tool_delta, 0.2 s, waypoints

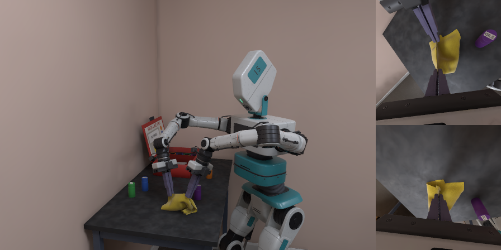R -84 600 1280, 21 93 -30, 71 7 70, 3. L 7 563 1192, -35 94 -3, 68 27 68, 3. Base. Camera 669, 0 19 98, 100 0 0

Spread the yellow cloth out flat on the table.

R481501523500511500503 L466508525493500498497 B500500500
